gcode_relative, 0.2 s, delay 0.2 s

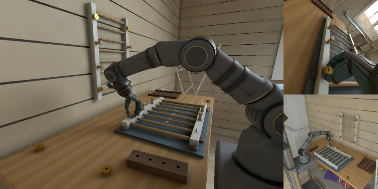R 536 -45 59, 7 10 -99, -53 -84 -12, 18, tips 12 24 104, 20 55 105, 5 54 105. Base. Camera 216 474 309, 45 -86 -24, -89 -46 0

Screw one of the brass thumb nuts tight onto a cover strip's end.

G91 G1 X1.6 Y-0.3 Z0.1 A-0.1 B-0.2 C-14.3 S3.2
M100 (thumb) -0.1 -1.5 0.8
